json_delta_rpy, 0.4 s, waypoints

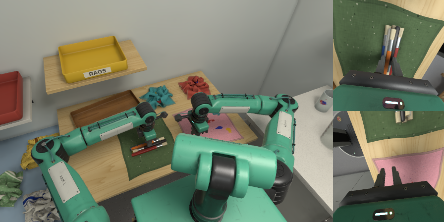R 433 -206 86, 1 1 -100, 100 -1 1, 21. L 507 2 44, 0 0 -100, -100 0 0, 20. Base. Camera -68 157 921, 61 -27 -74, -39 -92 1

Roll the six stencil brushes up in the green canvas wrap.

{"right": {"position": {"x": -8.4, "y": 31.0, "z": -2.2}, "rotation": {"roll": -0.7, "pitch": 0.1, "yaw": 0.5}, "grip": 0.31}, "left": {"position": {"x": -5.7, "y": 6.7, "z": 23.2}, "rotation": {"roll": -0.3, "pitch": 0.5, "yaw": 0.0}, "grip": 0.32}, "base": {"forward": 0.1, "left": 0.2, "turn_left": 0.0}}
